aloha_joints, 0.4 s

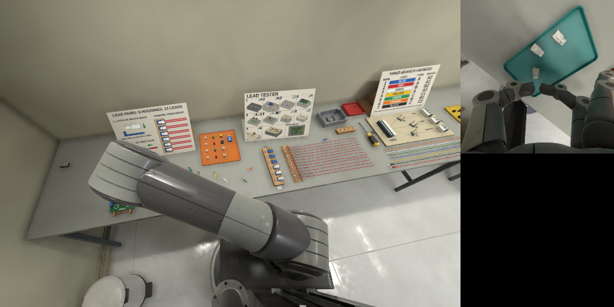R joints -77 60 -23 103 33 28 52, 352 426 63, 6 -4 -100, 85 -53 7, 7, tips 0 -16 158, 30 119 162, 0 14 160, -30 124 157. Torso joints 912. Base. Camera 9 157 987, 53 0 -85, 1 -100 0
[-1.337, 1.052, -0.396, 1.801, 0.576, 0.492, 0.906, 0.05, 0.000, -0.016, 0.158, 0.030, 0.119, 0.162, 0.000, 0.014, 0.160, -0.030, 0.124, 0.157, 0.912, 0.000, 0.000, 0.000]

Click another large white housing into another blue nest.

[-1.329, 1.061, -0.389, 1.795, 0.584, 0.485, 0.906, 0.05, 0.000, -0.016, 0.158, 0.030, 0.124, 0.156, 0.000, 0.014, 0.160, -0.030, 0.124, 0.157, 0.912, 0.000, 0.000, 0.000]
